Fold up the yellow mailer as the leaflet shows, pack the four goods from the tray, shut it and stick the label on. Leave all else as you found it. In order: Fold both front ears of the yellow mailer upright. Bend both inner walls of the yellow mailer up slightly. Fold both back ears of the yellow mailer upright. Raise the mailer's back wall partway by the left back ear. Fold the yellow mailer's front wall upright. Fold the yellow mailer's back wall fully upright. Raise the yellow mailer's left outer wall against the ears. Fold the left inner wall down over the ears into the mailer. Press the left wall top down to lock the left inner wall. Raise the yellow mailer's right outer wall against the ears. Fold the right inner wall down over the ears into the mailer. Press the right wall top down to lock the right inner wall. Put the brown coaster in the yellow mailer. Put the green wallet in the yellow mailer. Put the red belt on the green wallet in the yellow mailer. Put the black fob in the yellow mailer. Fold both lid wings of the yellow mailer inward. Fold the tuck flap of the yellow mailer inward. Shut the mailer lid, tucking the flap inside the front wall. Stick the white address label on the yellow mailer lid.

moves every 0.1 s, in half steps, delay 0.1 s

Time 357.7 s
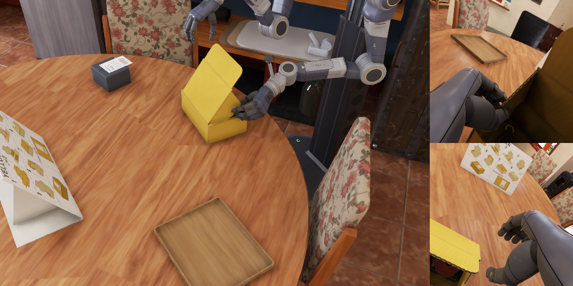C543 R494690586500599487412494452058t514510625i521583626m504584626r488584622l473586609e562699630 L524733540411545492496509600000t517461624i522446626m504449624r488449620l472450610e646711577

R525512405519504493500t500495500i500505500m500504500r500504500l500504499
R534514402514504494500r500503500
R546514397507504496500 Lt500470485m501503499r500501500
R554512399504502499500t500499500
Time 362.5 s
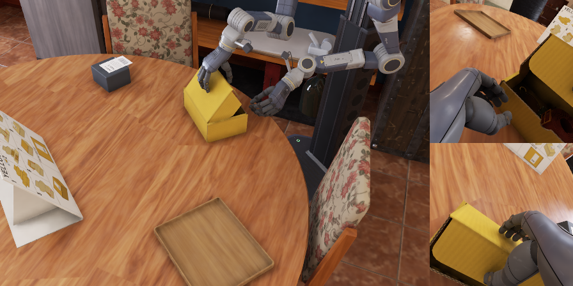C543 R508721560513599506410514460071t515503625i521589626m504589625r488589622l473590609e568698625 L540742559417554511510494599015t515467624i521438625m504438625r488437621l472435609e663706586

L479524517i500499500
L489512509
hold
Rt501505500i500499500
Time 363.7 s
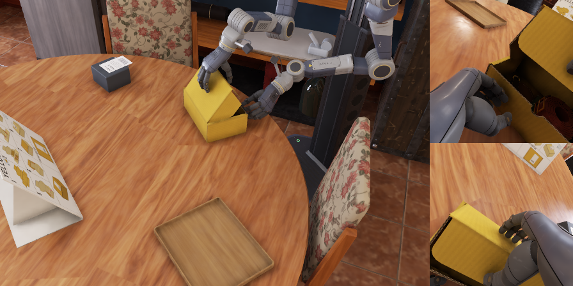C543 R508721560512599506410513459073t515501624i521589625m504589625r488585622l473586609e568698626 L533748563417554513510493599017t515469624i521438625m504437625r488437621l472435609e655709581

R510520509492500514500t500510500i500497500m500498500
R512526510493500517500
R512528510493500517500i500496500m500497500r500499500
R510528509494500515500
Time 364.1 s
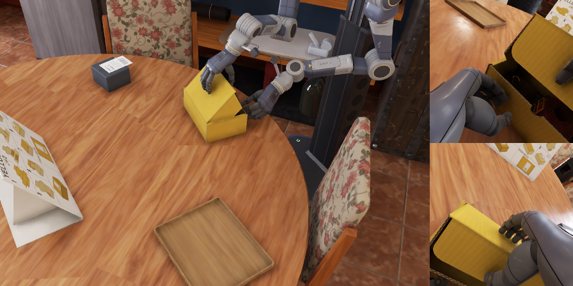C543 R510725561500600500409500459070t515503624i521588625m504589625r488585622l473586609e572703632 L532748563417554512510493599017t515469624i521438625m504437625r488437621l472435609e655709581

R508524509495500511500
R507520506496500505500t500506501i500499501m500499501 Li501499500
R503514505t500504501
Rt500503500i499500500
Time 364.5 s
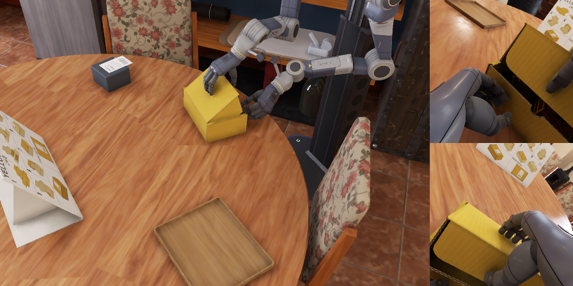C543 R511728562492600496409491459069t515504625i521588625m504589625r488584622l473586609e576706639 L532748563417554512510493599017t515469624i521438625m504437625r488437621l472435609e655709581

Rt500504500i500499500m500498500r500499500 Li500499501
R499508504t501508500i500497500m500497500
Rt501509500 Li500498501
R499508504502500499500
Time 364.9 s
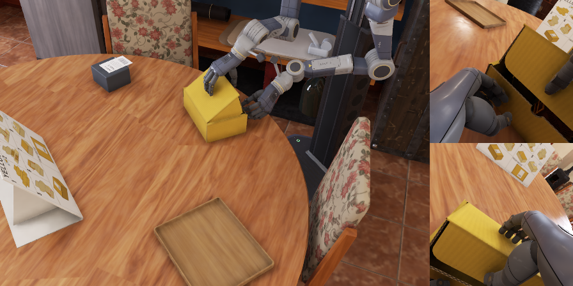C543 R511728562492600496409491459071t515502624i521588625m504589625r488584621l473586609e576706639 L532748563417554512510493599017t515469624i521438625m504437625r488437621l472435609e655709581

R501512504500500500500t500507500i500498500m500498500
R504516507499502504500t500504500i500499500
R510522509498502508500t500503500m500499500
R511526512498500508500t500502500i500500501
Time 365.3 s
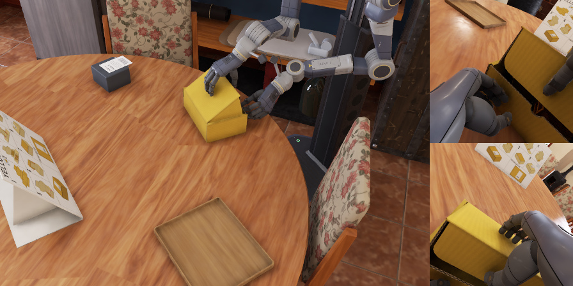C543 R512729562488599495409487460070t515503624i521588625m504589625r488584621l473586609e577707640 L532748563417554512510493599017t515469624i521438625m504437625r488437621l472435609e655709581

R513524512 Li500497500
R513520512501502496500t500503500r499500500
R510516509506502487500t500505501i500498500
R508510509510500478500t500507501i500494500m500494500r500499500
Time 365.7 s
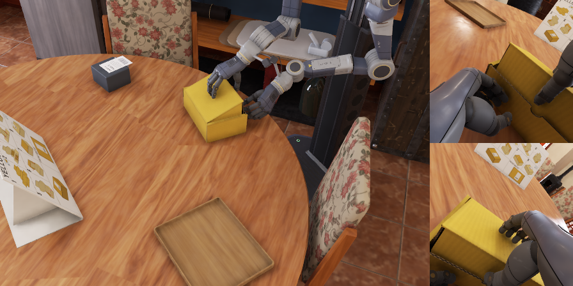C543 R514733563486599494410485460072t515504624i521590626m504592625r487585622l473586609e579709645 L532748563417554513510493599017t515469624i521438625m504437625r488437621l472435609e655709581

R508504509513500470500t501508500m500495500l500501500 Li500497501
R510504509515500469500t501507500m500494500l500499500e489484459
R516504511515500471500t500503500i500497500m500496500r500499500l500499500
R520506512512500474500t500502500i499496499m500495500l500496500 Li500497501
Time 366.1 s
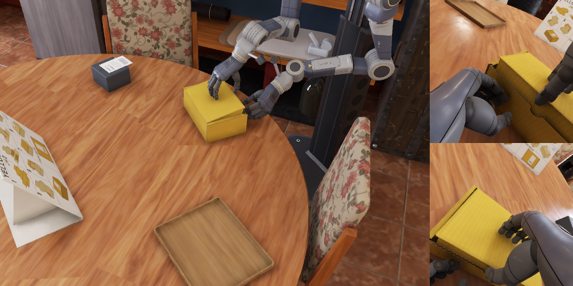C543 R517733564505600503409506459061t515511625i521588626m504588625r487584622l473586609e577706639 L532748563417554513510493599017t515469624i521438625m504437625r488437621l472435609e655709581

R521506512510500480500t500493500i500502500m500502501r500506500l500504500
R521506512509500484500t500493500i500501500
R518510511506500487500i500502500m500504500
Rl500503499
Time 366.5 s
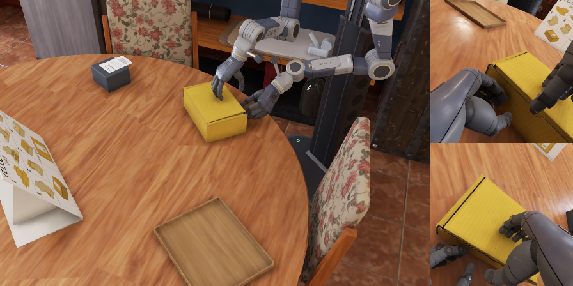C543 R521733566518598508410519460069t515506625i521589626m504590625r487589622l473589609e575705635 L532748563417554512510493599017t515469624i521438625m504437625r488437621l472435609e655709581

Ri499500500m500499500
R502500501500500500500i500499500
Rm500498501 Li500496501
R499500502m500498501
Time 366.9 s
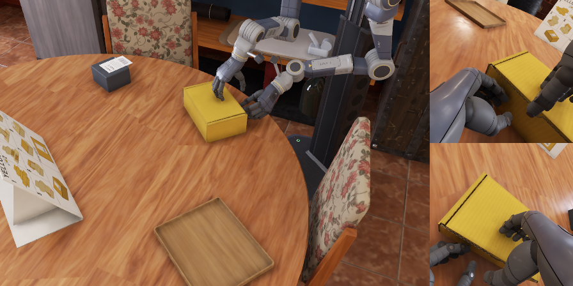C543 R522734566518598508410520460070t515505625i521590625m504591625r487590622l473592608e575705635 L532748563417554512510493599017t515469624i521438625m504437625r488437621l472435609e655709581

hold
Rm500498500
R501500502
R505508505501500496500
R509518507502500492500 L499500502i501496501
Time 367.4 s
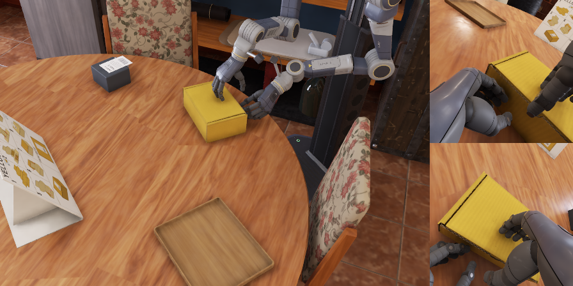C543 R521734566519598508411520460069t515505625i521589625m504589625r487590622l473592608e575705635 L532748563417554513510493599017t515469624i521437625m504437625r488437621l472435609e655709581

R510520507504500493500
hold
R505504505 L508494494
R505494505i500497501l500499500 L520484481501500498500r500499500l500499500
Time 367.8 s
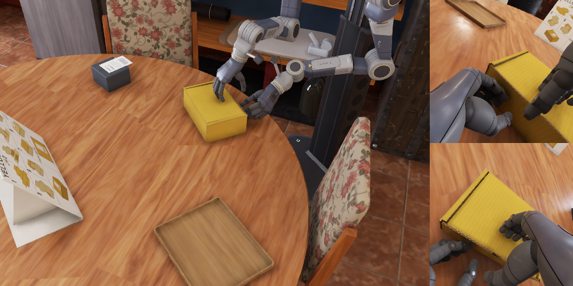C543 R522735567521597509411523461070t515505625i521591625m504588625r487590622l473592608e575705635 L533748563417554512510493599017t515469624i521437625m504437625r488437621l472435609e655709581

R502478507m500501500 L531470459502502492500
R498460508500500500500m500499500r500499500l500499501 L538456438503504482500t500502500i500500499m500498500r500498500l500498500
R491460516499500504500t500502500r500498500l500499501 L531446428503508474500r500498500l500498500
R486472527498500508500t500508500i500497500m500497500 L516446428506512466500i499501499
